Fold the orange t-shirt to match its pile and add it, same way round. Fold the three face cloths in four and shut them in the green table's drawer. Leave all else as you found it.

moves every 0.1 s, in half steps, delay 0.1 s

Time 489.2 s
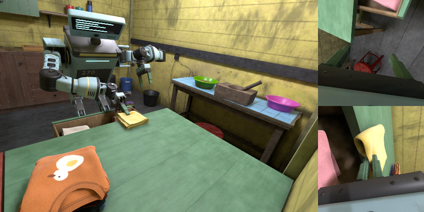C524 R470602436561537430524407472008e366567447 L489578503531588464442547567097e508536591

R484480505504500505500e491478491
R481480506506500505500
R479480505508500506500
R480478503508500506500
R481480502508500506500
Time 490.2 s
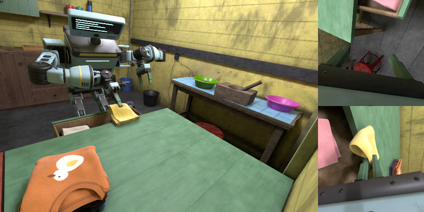C524 R459590438555552435534415461008e358557441 L489578503531588464442547567097e508536591

R474482498508500506500
R474486498508500506500
R475488496508500506500
R475488496508500506500
R473492495509500509500
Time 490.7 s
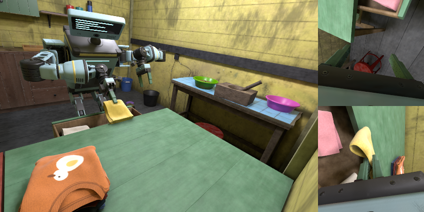C524 R452587437553559439538419456008e353554440 L489578503531588464442547567097e508536591

R473498495509500509500e477486493
R470498494510500507500e474484494
R468498493510500507500
R471498492509500509500
R474500494509500509500
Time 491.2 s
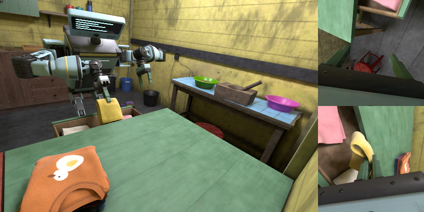C524 R443586435548568444544426449008e345550438 L489577503531588464442547567097e508536591

R482504491508500506500
R488512487504500505500
R497520485503500504500
R502526483
R505526485498502499500
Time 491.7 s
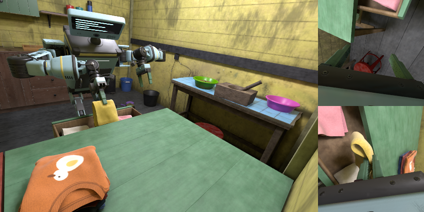C524 R441589432545571447547430446008e343551437 L489577503531588464442547567097e508536591

R509520487494502495500
R511518488493500492500
R511518488493500492500
R511516488492500494500
R513518488490500493500
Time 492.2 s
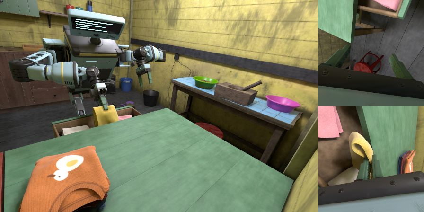C524 R443594428549566442542425450008e342555438 L489577503531588464442547567097e508536591

R514516487491500491500
R511518488491500491500
R511518488490500493500
R511518488490500493500
R510518489491500491500e502512501
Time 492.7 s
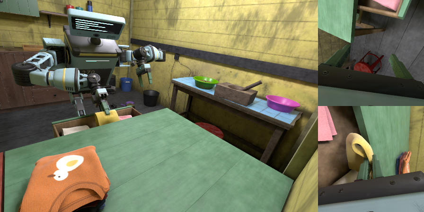C524 R447599425553557437537418457008e343560438 L489577503531588464442547567097e508536591

R507516490491500491500
R506512492492500494500
R505508494
R502504496496500498500
hold
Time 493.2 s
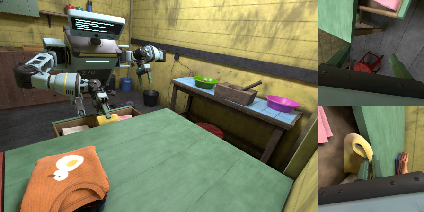C524 R449603423556551434533414462008e344563439 L489577503531588464442547567097e508536591

R500500500
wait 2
R499502502502500501500
R498504504504500502500
R496504507507500504500
R495506511510498507500
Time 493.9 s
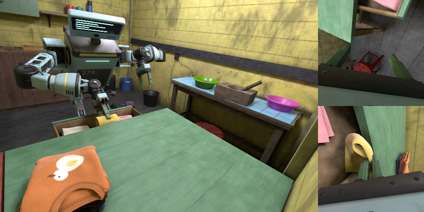C524 R448604423555553435534415460008e344563439 L489578503531588464442547567097e508536591

R491508513511498510500
R488510514511500510500
R486508518512500511500
R484506519514500512500
R481504520514500512500
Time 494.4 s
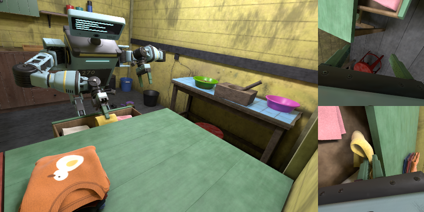C524 R445606428550565443542424451008e344561438 L489578503531588464442547567097e508536591

R480504521514500512500
R482506522514500512500
R482508522514500512500
R482510522514500512500
R480510521512500511500e503486499
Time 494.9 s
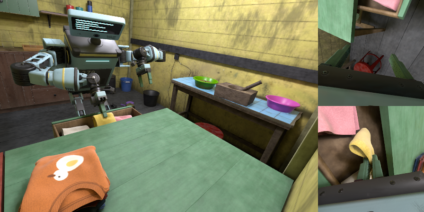C524 R440607433543575451549434443008e343560438 L489578503531588464442547567097e508536591

R483512520512500511500e503488499
R484514519514500512500
R484518519514500512500
R486518515513500514500
R488522514513500514500
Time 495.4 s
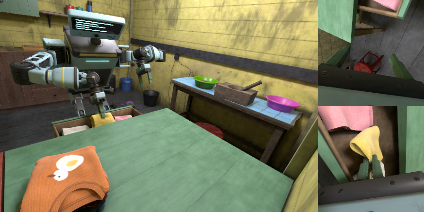C524 R435611439535585460555447436008e342558438 L489578503531588464442547567097e508536591

R491524513514500512500
R493524510514500512500
R493520505514500512500
R495520504514500512500
R498520504514500512500
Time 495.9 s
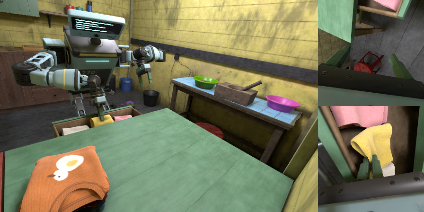C524 R433618441525593472560463429008e345560438 L489577503531588464442547567097e508536591

R498518504512500511500
R499514502511500510500
R499510502508500506500
R499506502506500505500
hold
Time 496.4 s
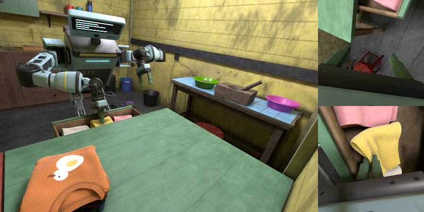C524 R433621442517596480563474427008e347561439 L489577503531588464442547567097e508536591

hold
hold
R500500500500500500516
hold
hold
hold
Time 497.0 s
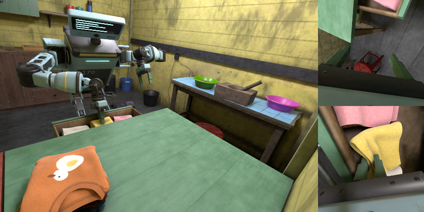C524 R433621442517597480563474427024e348561439 L489577503531588464442547567097e508536591

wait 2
R500498500
R500494500
R498488499
R498482499
R497478501
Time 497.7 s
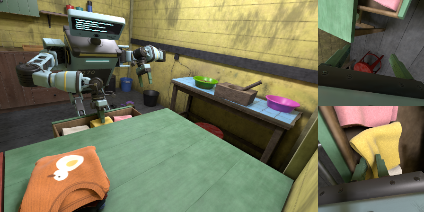C524 R433619442517597481563474426024e347560439 L489578503531588464442547567097e508536591

R496474503
R496472503498498499500
R498470504495498497500
R495470504493500496503e493480496
R495472504496500495500
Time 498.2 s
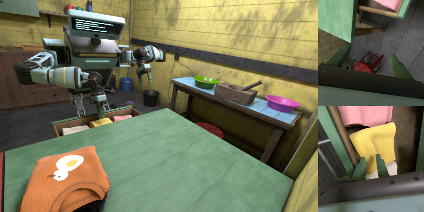C524 R432612443519596478563471428024e346556438 L489578503531588464442547567097e508536591

R495472504496500495500
R495476504496500495500
R498478504
R498484504496500498500
R499490502
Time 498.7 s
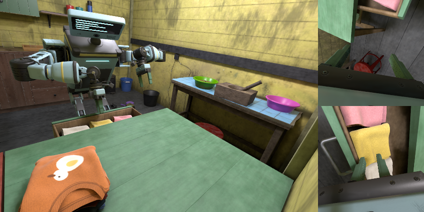C524 R431605444522594475562466429027e344554438 L489577503531588464442547567097e508536591

hold
hold
hold
R495500506
R488500514499500497503
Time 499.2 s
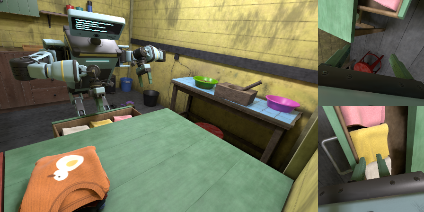C524 R430604444522594474562466429027e344553437 L489578503531588464442547567097e508536591

R480500521497502496500
R477500528496502495503
R475500532494500495500
R471500535494500495500
R468500536494500495500e485496499
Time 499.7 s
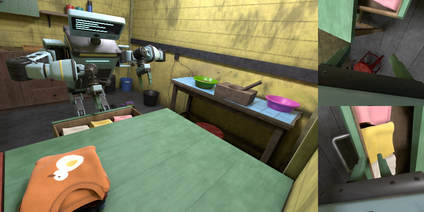C524 R424604452527591469559459430031e339554437 L489578503531588464442547567097e508536591

R470504536492500494503
R470512536490500493500
R469522538490500493500
R472528533491500491500
R476532530489500490500
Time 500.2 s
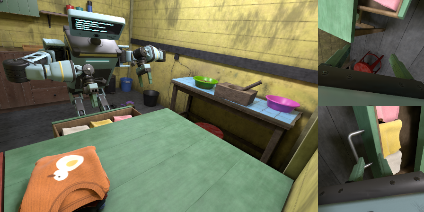C524 R417607461533587462556450434034e336556437 L489578503531588464442547567097e508536591

R483532520488500492500
R491528513488500489500
R494528508486500488500
R497526505486500488500
R498526504486500488500
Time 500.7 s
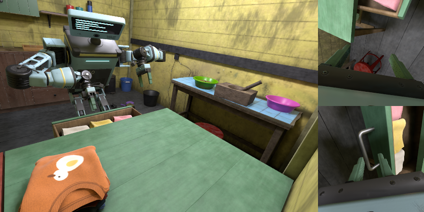C524 R413615466541578452550437441034e335564438 L489577503531588464442547567097e508536591

R498526504486500488500
R498526504486500488500e505522507
R499522502488500489500
R499516502491500491500
R499510502494500495500
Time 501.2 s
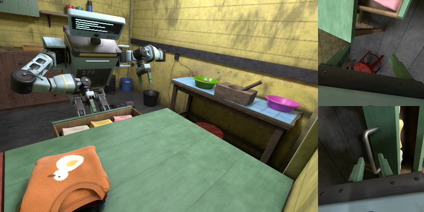C524 R413622466549566443543425450034e336571440 L489577503531588464442547567097e508536591

hold
R500502500
hold
hold
R505504496
R507508490500500500497
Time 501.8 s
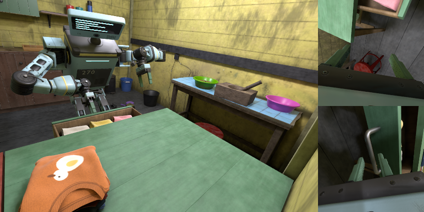C524 R413623466550564442542424451034e336573440 L489577503531588464442547567097e508536591

R511512488
R513514484500500500496
R514516485
R514516485
R511512488
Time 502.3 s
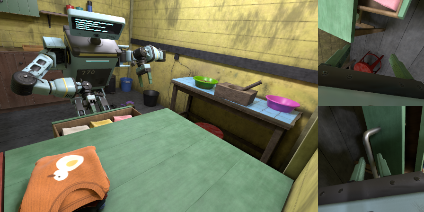C524 R416627463550564442542424451029e336573441 L489577503531588464442547567097e508536591

R507508490
R505506496
R501502498
R500500500
R500500500500500500471
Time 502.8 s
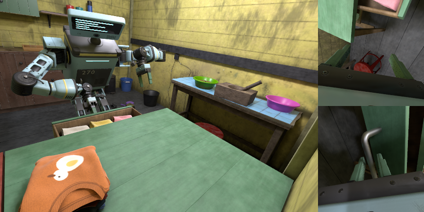C524 R417628461550564442542424451029e336574441 L489578503531588464442547567097e508536591

hold
hold
hold
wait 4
R501500498
R505500494
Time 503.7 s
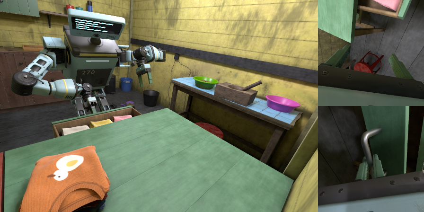C524 R417628461550564442543423452012e336574441 L489578503531588464442547567097e508536591

R514500485
R521500477
R525500472
R527500469
R531500466
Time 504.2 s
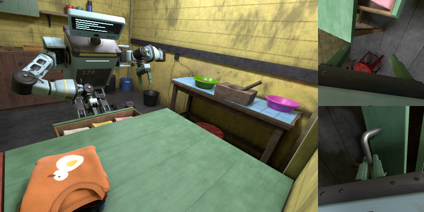C524 R422628456550565442543424452012e337573440 L489577503531588464442547567097e508536591

R531500466
R531500466
R531500466
R531500466
R531500466
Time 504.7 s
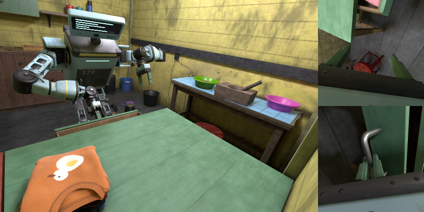C524 R431628445550565442543424452012e339571440 L489577503531588464442547567097e508536591

R531500466
R531500466
R531500466
R531500466500500500500
R531500466
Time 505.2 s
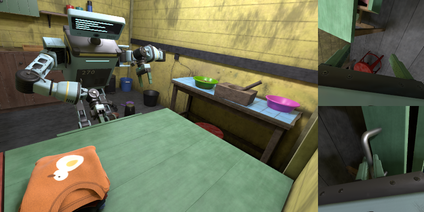C524 R439629436550565442543424452012e343570440 L489577503531588464442547567097e508536591

R531500466
R531500466
R531500466
R530500468
R526500471
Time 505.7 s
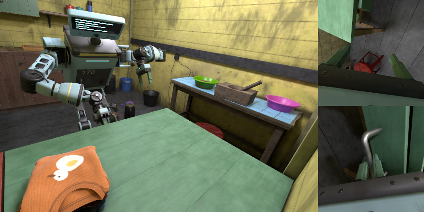C524 R446629427550565442544424452012e347569441 L489577503531588464442547567097e508536591

R524500474
R521500477
R515500483
R513500488
R509500491
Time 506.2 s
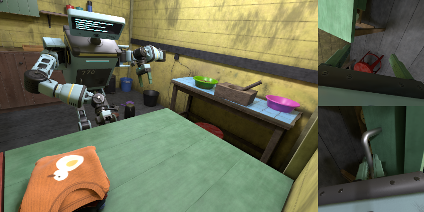C524 R452629421549565443544424452012e351569442 L489577503531588464442547567097e508536591

hold
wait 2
R503500499
R505500496
R508500493
R508500493
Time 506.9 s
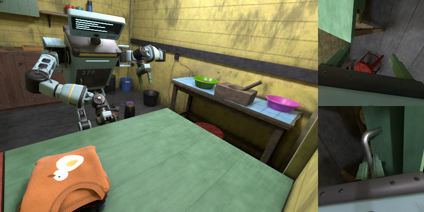C524 R453629420549565443544424452012e353569442 L489577503531588464442547567097e508536591

R508500493
R508500493
R508500493
R507500495
R505500494
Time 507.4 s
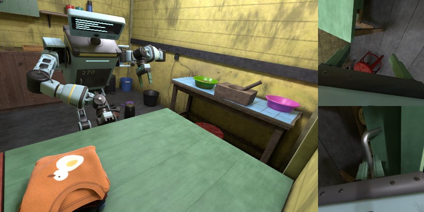C524 R454629418549565443544424452012e354569443 L489577503531588464442547567097e508536591

R508500493
R508500493
R500500500
hold
hold
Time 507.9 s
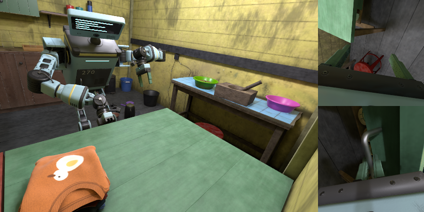C524 R455629417549565442544424452012e354569443 L489578503531588464442547567097e508536591

hold
hold
hold
R502500501501500498516
hold
hold
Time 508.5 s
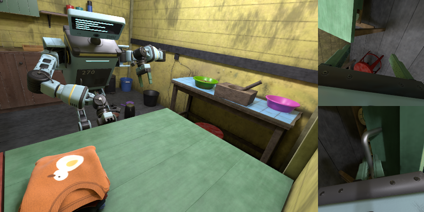C524 R455629417550565443544424452014e354569443 L489577503531588464442547567097e508536591

hold
hold
R498500499
R496496503
R494492508
R488484514
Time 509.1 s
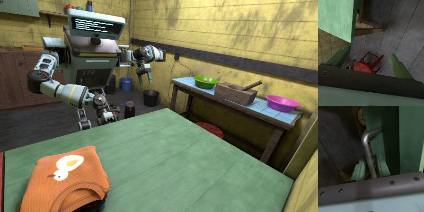C524 R455628418550565443543424451028e353569442 L489578503531588464442547567097e508536591

R484478519
R479472523
R474470525501500503500
R469468525503502504500
R465468520504502505500
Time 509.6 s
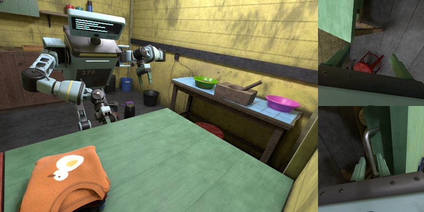C524 R449621424549566443544425451028e348566440 L489578503531588464442547567097e508536591

R461470516508500506517
R458472512508500506500e463470488
R454470510508500506521
R452472507508502506500
R453472505508502506507
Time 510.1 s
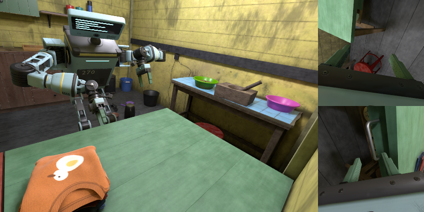C524 R439613427546571447547430446053e340560438 L489577503531588464442547567097e508536591

R453472503508500506500
R454470501508500506506
R457472501508500506500
R458472499508500506507
R458472499506500505500
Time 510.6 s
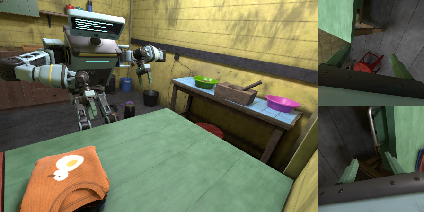C524 R425605428541578453550437441072e326553437 L489578503531588464442547567097e508536591

R458470499506500505506
R456470498508500506500
R455472495508500506507
R456470493506500505500
R456470493505500507507e463476506
